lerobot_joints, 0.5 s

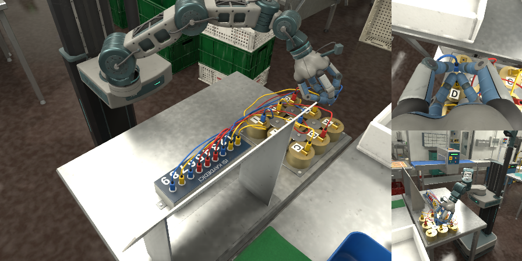R joints 21 -73 53 49 31 37 144, 727 363 128, 65 17 -74, -33 -82 -48, 13, tips 0 -20 157, 18 0 156, 0 12 153, -12 0 153. Torso joints 556. Base. Camera 1009 -427 717, -53 46 -71, 66 75 -1
{"j1.pos": 21.0, "j2.pos": -73.2, "j3.pos": 53.3, "j4.pos": 49.0, "j5.pos": 31.1, "j6.pos": 37.5, "j7.pos": 144.3, "grip.pos": 8, "thumb_x.pos": 0.0, "thumb_y.pos": -20.2, "thumb_z.pos": 156.5, "index_x.pos": 18.0, "index_y.pos": 0.0, "index_z.pos": 156.2, "middle_x.pos": 0.0, "middle_y.pos": 11.6, "middle_z.pos": 153.1, "ring_x.pos": -12.5, "ring_y.pos": 0.0, "ring_z.pos": 153.2, "t1.pos": 555.8, "forward.pos": 0.0, "left.pos": 0.0, "turn_left.pos": 0.0}

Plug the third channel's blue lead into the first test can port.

{"j1.pos": 16.3, "j2.pos": -63.8, "j3.pos": 56.8, "j4.pos": 44.6, "j5.pos": 27.1, "j6.pos": 39.5, "j7.pos": 142.9, "grip.pos": 0, "thumb_x.pos": 0.0, "thumb_y.pos": -14.2, "thumb_z.pos": 154.5, "index_x.pos": 9.1, "index_y.pos": 0.0, "index_z.pos": 152.4, "middle_x.pos": 0.0, "middle_y.pos": 9.4, "middle_z.pos": 152.8, "ring_x.pos": -11.4, "ring_y.pos": 0.0, "ring_z.pos": 153.3, "t1.pos": 555.8, "forward.pos": 0.0, "left.pos": 0.0, "turn_left.pos": 0.0}
